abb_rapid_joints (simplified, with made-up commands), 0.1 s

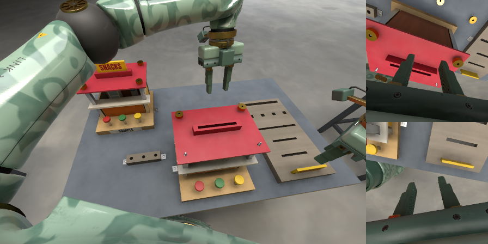R joints 79 75 -65 130 132 -121 -128, 366 -320 245, 1 0 -100, 69 -72 0, 40. L joints 106 2 -92 59 152 -117 -57, 511 -24 296, -25 -12 -96, 44 -90 0, 45. Torso joints 316. Base. Camera 147 14 584, 59 12 -80, 19 -98 0
T_ROB_R: MoveAbsJ [79.3,74.6,-65.5,130.3,131.7,-121.2,-127.7], v10, fine, tool0;
T_ROB_R: g_MoveTo 39.9;
T_ROB_L: MoveAbsJ [105.7,2.4,-91.6,58.9,152.2,-116.6,-57.1], v10, fine, tool0;
T_ROB_L: g_MoveTo 45.1;
Set_torso [316.5];
Set_base [0.0,0.0,0.0];

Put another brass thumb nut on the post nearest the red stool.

T_ROB_R: MoveAbsJ [79.3,74.6,-65.5,130.3,131.8,-121.2,-127.6], v10, fine, tool0;
T_ROB_L: MoveAbsJ [103.4,5.7,-92.4,58.8,149.0,-106.5,-45.6], v150, fine, tool0;
Set_base [0.0,0.1,0.0];
